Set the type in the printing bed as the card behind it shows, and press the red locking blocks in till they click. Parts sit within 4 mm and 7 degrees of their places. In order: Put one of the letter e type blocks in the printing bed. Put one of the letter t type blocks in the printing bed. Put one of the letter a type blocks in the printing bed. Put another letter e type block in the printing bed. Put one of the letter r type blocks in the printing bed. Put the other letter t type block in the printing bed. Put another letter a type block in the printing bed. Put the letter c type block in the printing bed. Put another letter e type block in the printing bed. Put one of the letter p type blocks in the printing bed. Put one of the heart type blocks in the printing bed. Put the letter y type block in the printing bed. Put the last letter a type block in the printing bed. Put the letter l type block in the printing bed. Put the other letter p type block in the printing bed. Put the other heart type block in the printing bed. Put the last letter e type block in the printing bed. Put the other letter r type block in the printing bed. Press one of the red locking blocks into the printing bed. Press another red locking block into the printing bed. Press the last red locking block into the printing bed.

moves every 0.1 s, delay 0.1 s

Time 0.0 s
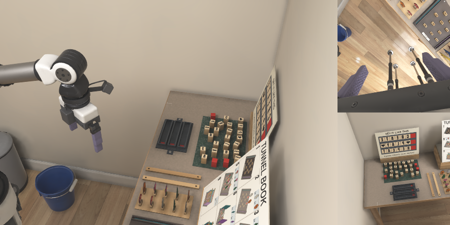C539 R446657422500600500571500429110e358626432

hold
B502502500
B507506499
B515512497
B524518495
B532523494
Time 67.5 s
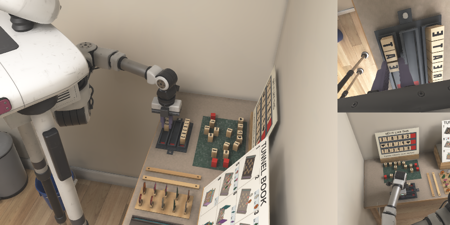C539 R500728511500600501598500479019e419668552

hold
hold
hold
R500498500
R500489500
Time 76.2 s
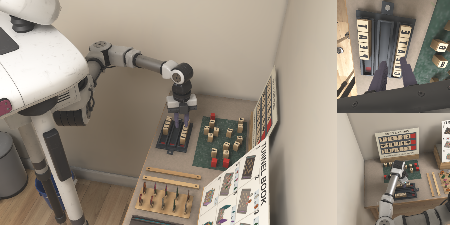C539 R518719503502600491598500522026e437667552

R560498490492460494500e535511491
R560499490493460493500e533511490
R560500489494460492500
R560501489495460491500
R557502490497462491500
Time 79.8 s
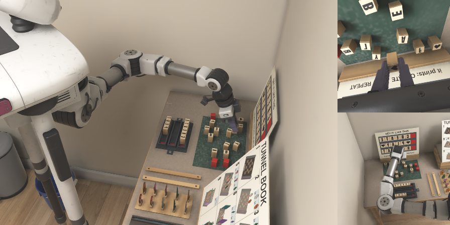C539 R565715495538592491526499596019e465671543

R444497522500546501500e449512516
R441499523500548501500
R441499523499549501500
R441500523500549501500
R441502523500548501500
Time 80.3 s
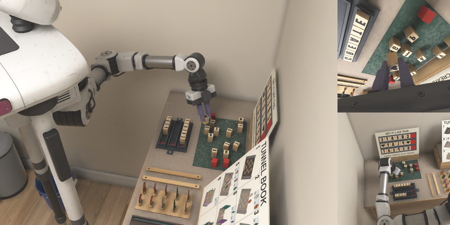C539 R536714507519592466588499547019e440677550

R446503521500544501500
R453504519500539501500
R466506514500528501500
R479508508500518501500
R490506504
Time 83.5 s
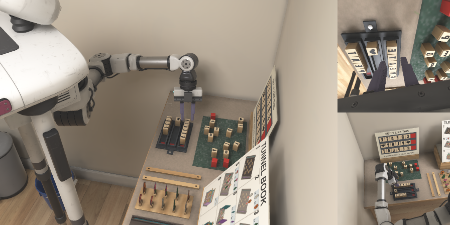C539 R523719511501594466600500503029e433679551

R554498467505466501500
R555499468505466501500
R555500468505466502500
R554501468504466502500
R549502471504469502500
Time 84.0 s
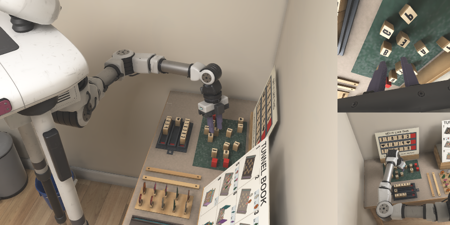C539 R551719494515597480581500559029e457673546

R542503475503474502500e546493475
R530505483502481502500e531498481
R519507489501488501500e519502487
R509505496501494500500
R503502499
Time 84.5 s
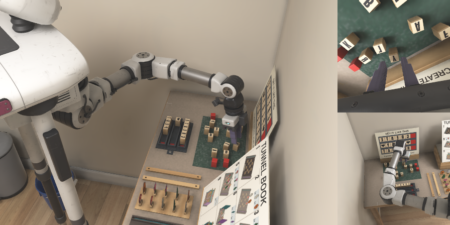C539 R567721483517598489555500584029e477670535

hold
hold
R499507501500500500500
R499513501500499500500
R499516500
R500515500
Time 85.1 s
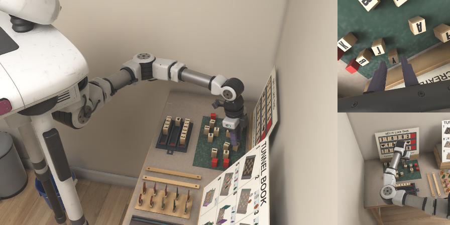C539 R568723483518598490554499584029e477671535

R500511500
R500507500500500500483
R500503500
hold
hold
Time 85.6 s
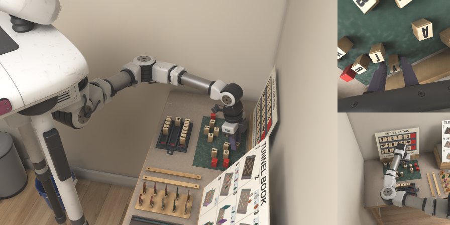C539 R567729483518598490553499584029e477673535

hold
hold
R500499500
R500492500
R500484500500500500504
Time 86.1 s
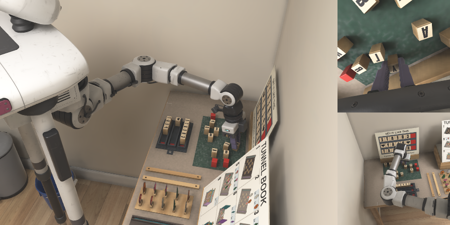C539 R567728483518598490553499584019e477673535

R500476500
R499472500
R495477503500499500500
R487485506500498500500
R475492511500496500500
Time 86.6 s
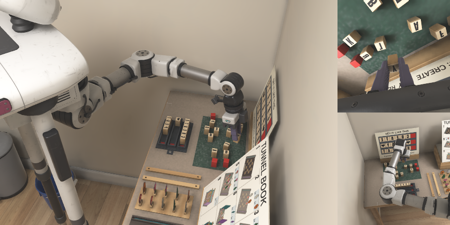C539 R566717484518598490553499585019e477668536

R464494516500494500500
R454496521500492501500
R448497524499491501500
R445499525499490500500e443505522
R444499525500490500500e441507518
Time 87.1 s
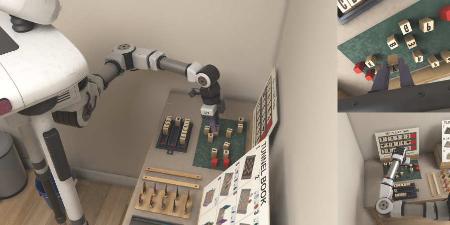C539 R545714494520598492541499591019e459666546

R444500524500490501500e442506513
R446500524500491501500e441503509
R450504522500492501500e444504505
R457503519500493500500
R469506514500494500500
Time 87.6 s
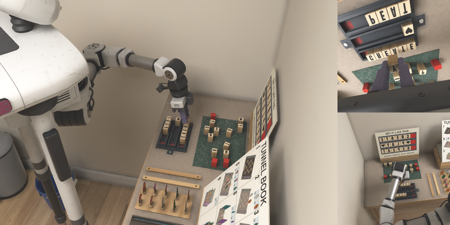C539 R517715507521598496526499597019e428669552

R481507509
R492506504500498501500
hold
hold
R500500500
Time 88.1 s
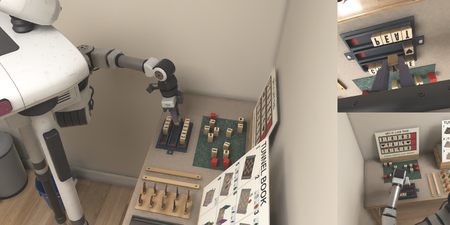C539 R510717510521598497521499598019e417671552

R500501500
R499509501
R499516501
R499519501
R500518500
R500514500
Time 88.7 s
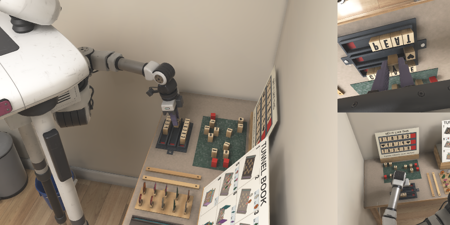C539 R510722510521598497521499598019e416673551

R500510500
R500506500
R500504500
R500502500
hold
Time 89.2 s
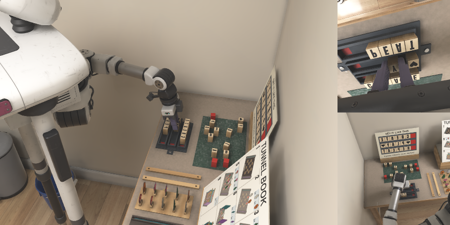C539 R510727510521598497521499598019e415675551

hold
hold
R500500500500500500510
R500500500500500500506
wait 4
R500494500
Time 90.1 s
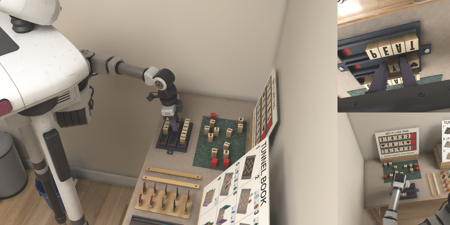C539 R510728510521598497521499598025e415676551

R500484501
R504480500500498501500
R510484499500493501500
R522490497500485503504
R535494495500475504500
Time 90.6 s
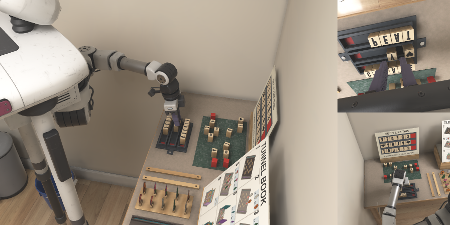C539 R513721510520598498514499599025e418672552

R548496493500465505500e567492496
R558497492499458506500
R563498491498455507500
R564499490497453506500
R561500490496455505500
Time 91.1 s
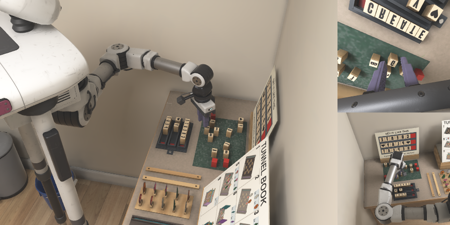C539 R540719506507600505449499586029e452667548

R555501492496460503500
R543504494497469502500
R529507497498479501500
R516507499498488500500
R507504500
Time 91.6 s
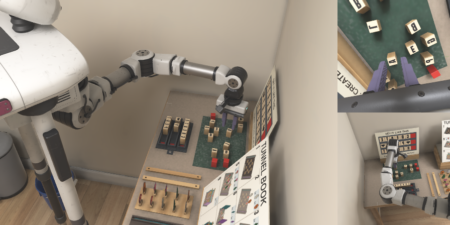C539 R563720502500600501411499545029e477667536

hold
hold
hold
R499506501
R499512501
R499516500
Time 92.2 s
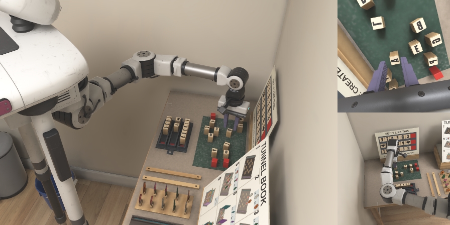C539 R564722502501600500410500543029e478668535

R499516500
R500512500
R500507500500500501483
hold
hold
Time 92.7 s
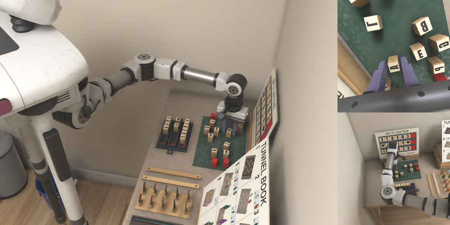C539 R563728502500600500410500543029e478671535

hold
R500499500
R500492500
R500484500500500500504
R500475500
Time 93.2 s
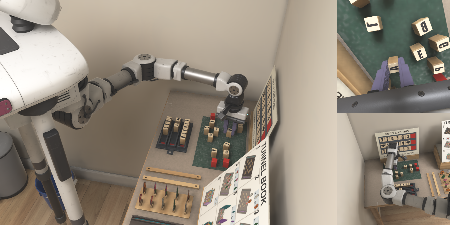C539 R563727502500600501410500543019e478671535

R499472500
R494477500500499500500
R485485501500498500500e489496508
R471491501500496500500e477502515
R457494502500495500500
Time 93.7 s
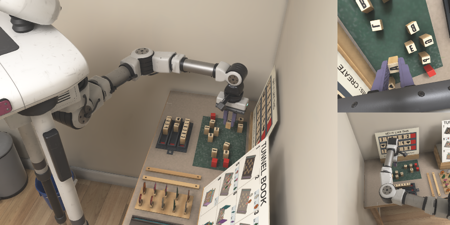C539 R561716502500600501409500542019e476665536

R445496502500493500500
R438499501500492500500
R435499501500492501500
R435500502499493501500
R440502502499493501500
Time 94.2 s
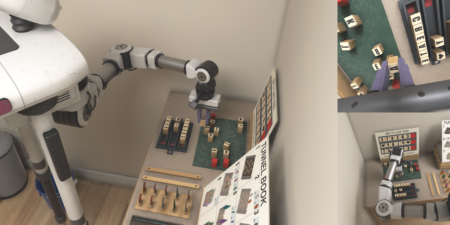C539 R533714503501600501405501531019e453667548

R448504501500494501500e454508509
R462507500500495501500
R477509500
R490506501
R497502500
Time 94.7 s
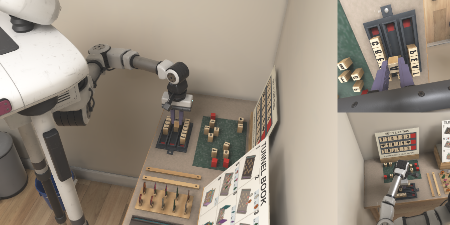C539 R510717504501600501402500522019e433670552

hold
R500500500
R500502501
R500509501500499500500
R500516500
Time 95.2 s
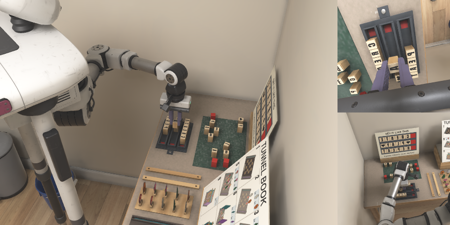C539 R509718504500600501402500522019e432670552

R500519500
R500518500
R500514500
R500510502
R501506505
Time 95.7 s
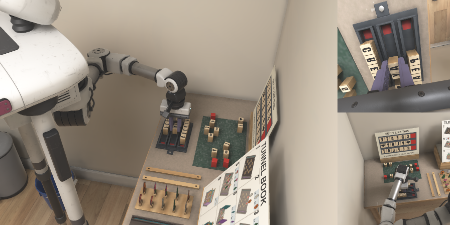C539 R509726504500600501402500521019e431674551

R502503508
R502501509
R502500508
R502500506
R501500504
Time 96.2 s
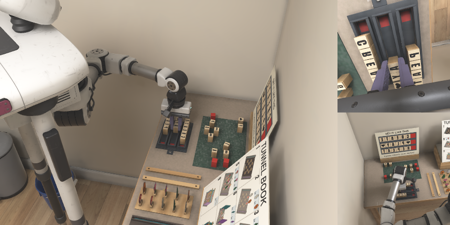C539 R510727508500600501402500521019e430675552

hold
hold
R500500501500500500510
hold
hold
hold
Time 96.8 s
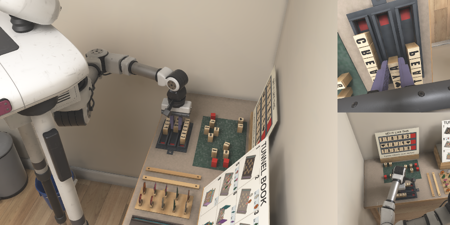C539 R510727509500600500402500521026e429675552

R500495500
R500485500
R503480499
R508483496500501500500
R519489490500504500500
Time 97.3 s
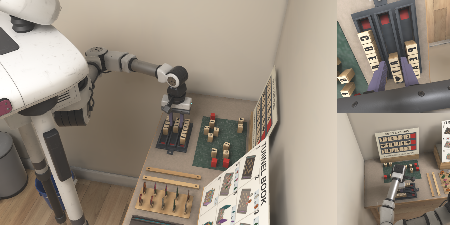C539 R510723509500600501402500521029e430672552

R532494483500506500500e539499495
R545496477500508500500
R553497473500509500500
R557498471501510500500
R558499471501510500500
